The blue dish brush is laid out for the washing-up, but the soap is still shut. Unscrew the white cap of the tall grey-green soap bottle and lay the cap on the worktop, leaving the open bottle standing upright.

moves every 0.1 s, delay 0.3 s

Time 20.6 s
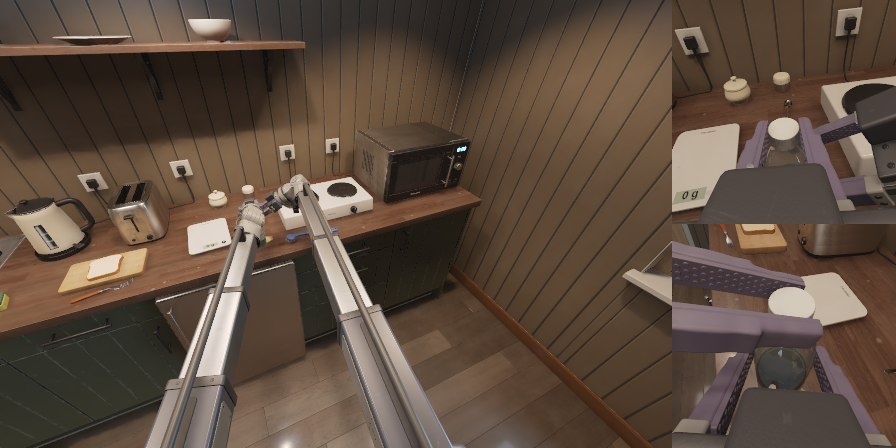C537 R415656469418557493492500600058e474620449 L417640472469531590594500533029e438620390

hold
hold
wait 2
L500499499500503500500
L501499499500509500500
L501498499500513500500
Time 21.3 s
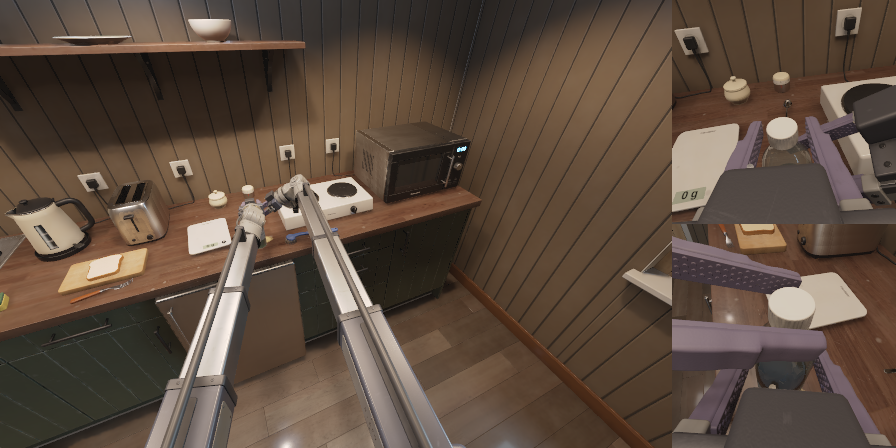C537 R415656469418557493492500600058e474620449 L417640472469531590594500533043e439620390

L501498499501514500500
L501498499501515500500
L501498499500516500500
L501498499500517500500
L502498499500517500500
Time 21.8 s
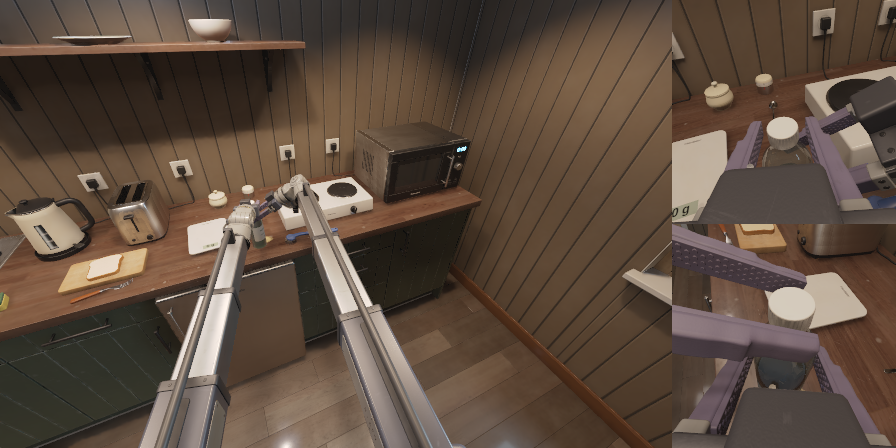C537 R415656469418557493492500600058e474620449 L417640472490531595599500511043e429620388

L503498499501522500500
L504498499501529500500
L504496499501534500500
L504496498501540499500
L504496497501543499500
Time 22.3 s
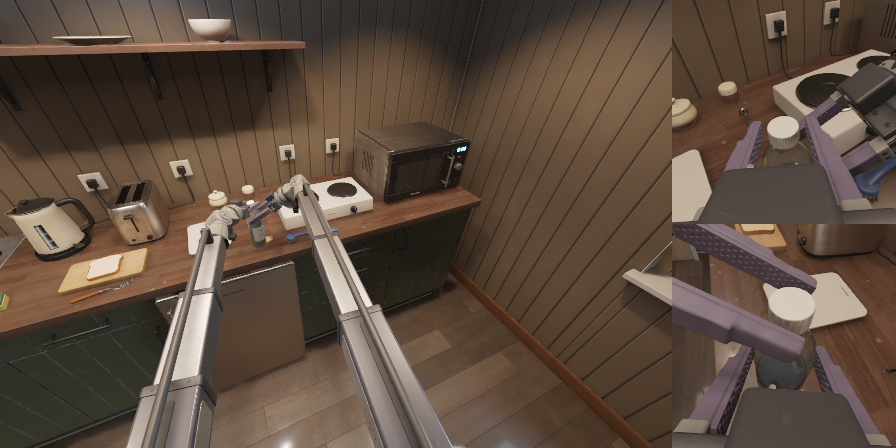C537 R415656469418557493492500600058e474620449 L418640472521531593598500478043e411620389

L502496496501538500500
L502497496501529500460
L502498497500516500460
L501499498500506500460
hold
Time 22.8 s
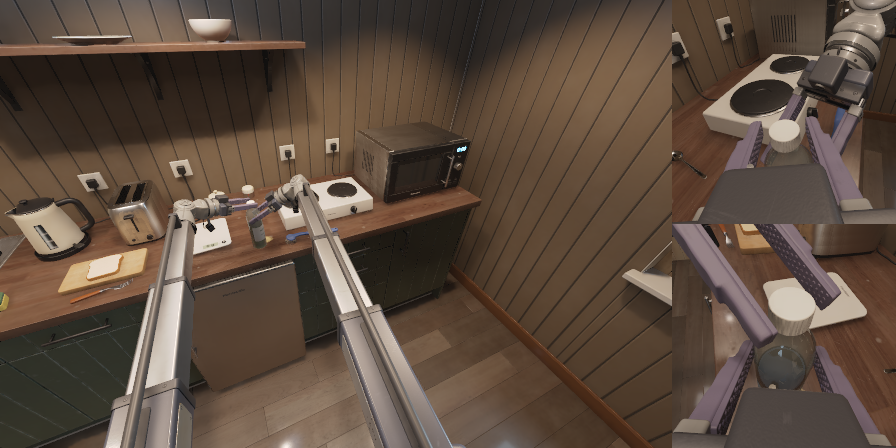C537 R415656469418557493492500600058e474620449 L420639471571529564567500425043e384620407

hold
L501498500500500500467
L501498499
hold
L501499499500498500500
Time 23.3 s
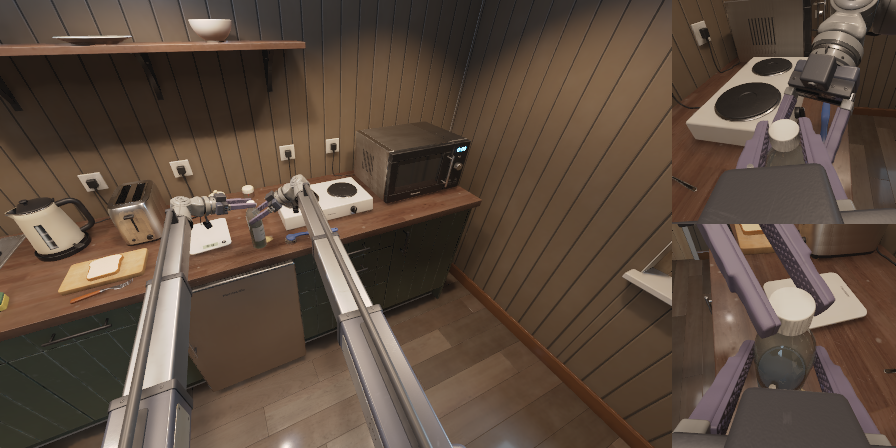C537 R415656469418557493492500600058e474620449 L420639471575530560562500422029e382620410

L501499500500491500500
L500499500500483500500
L500499501500473500500
L499499501500466500500
L498499501500462500500
L498499500500463500500
